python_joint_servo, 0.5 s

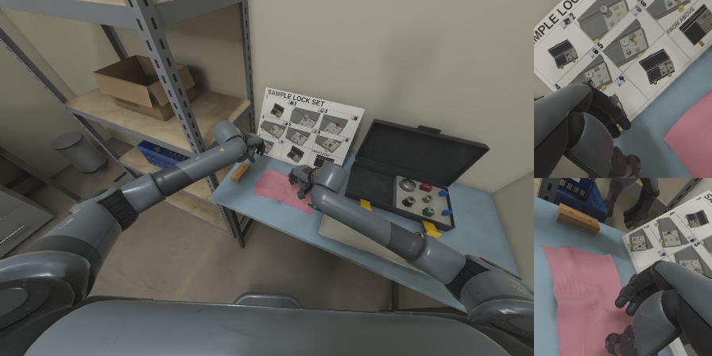R joints 20 46 -49 116 20 -57 38, 534 -99 68, 7 1 -100, 89 45 7, 34, tips 17 21 123, 26 72 125, 6 72 124, -13 40 67. L joints 44 39 -53 91 42 -50 25, 663 71 100, 7 -4 -100, -84 53 -8, 34, tips 17 -22 123, 26 -72 125, 6 -72 124, -15 -72 121. Torso joints 697. Base. Camera 125 3 644, 61 3 -79, 4 -100 0
right.servo_j([0.353, 0.811, -0.854, 2.027, 0.347, -0.988, 0.669])
right.gripper.move(0.034)
right.move_thumb(0.017, 0.021, 0.123)
right.move_index(0.026, 0.072, 0.125)
right.move_middle(0.006, 0.072, 0.124)
right.move_ring(-0.013, 0.040, 0.067)
left.servo_j([0.761, 0.683, -0.925, 1.583, 0.725, -0.868, 0.430])
left.gripper.move(0.034)
left.move_thumb(0.017, -0.022, 0.123)
left.move_index(0.026, -0.072, 0.125)
left.move_middle(0.006, -0.072, 0.124)
left.move_ring(-0.015, -0.072, 0.121)
torso.move(0.697)
base.move(0.000, 0.000, 0.000)

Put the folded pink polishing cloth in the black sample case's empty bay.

right.servo_j([0.544, 0.857, -0.943, 1.909, 0.763, -0.836, 0.247])
right.move_thumb(0.016, 0.022, 0.123)
left.servo_j([0.760, 0.682, -0.925, 1.583, 0.724, -0.867, 0.431])
